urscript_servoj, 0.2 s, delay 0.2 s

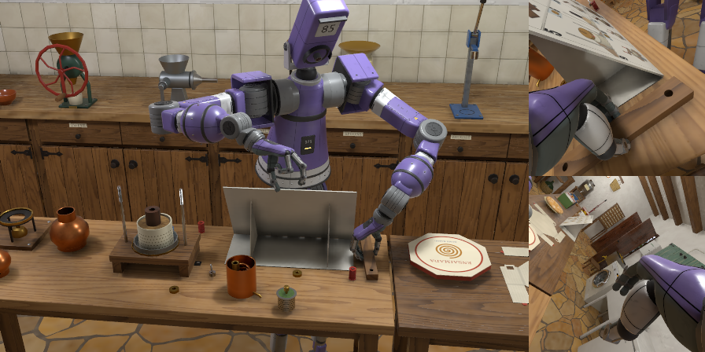R joints 108 83 -88 121 87 -34 -14, 478 -250 1210, 52 6 -85, 56 73 39, 58, tips 15 10 124, 23 83 125, 6 83 125, -10 41 66. L joints 75 35 -97 90 95 -55 -70, 367 76 842, 7 14 -99, 45 88 16, 30, tips 17 -24 124, 21 -70 125, 4 -69 125, -13 -68 122. Torso joints 522. Base. Camera 1866 -821 1959, -85 31 -43, 35 94 -2
servoj([1.8897, 1.4558, -1.5398, 2.1066, 1.5239, -0.5857, -0.2496]) # right
rq_move(101) # right
set_thumb([0.015, 0.010, 0.124]) # right
set_index([0.023, 0.083, 0.125]) # right
set_middle([0.006, 0.083, 0.125]) # right
set_ring([-0.010, 0.041, 0.066]) # right
servoj([1.3052, 0.6166, -1.7016, 1.5667, 1.6611, -0.9594, -1.2264]) # left
rq_move(175) # left
set_thumb([0.017, -0.024, 0.124]) # left
set_index([0.021, -0.070, 0.125]) # left
set_middle([0.004, -0.069, 0.125]) # left
set_ring([-0.013, -0.068, 0.122]) # left
set_torso([0.522])
set_base([0.000, 0.000, 0.0000])

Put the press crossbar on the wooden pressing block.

servoj([1.8894, 1.4560, -1.5402, 2.1061, 1.5247, -0.5852, -0.2507]) # right
rq_move(100) # right
set_ring([-0.010, 0.040, 0.065]) # right
servoj([1.3414, 0.6991, -1.6687, 1.6120, 1.7026, -1.0172, -1.2656]) # left
rq_move(213) # left
set_thumb([0.019, -0.060, 0.109]) # left
set_index([0.020, -0.048, 0.118]) # left
set_middle([0.005, -0.059, 0.121]) # left
set_ring([-0.012, -0.062, 0.120]) # left
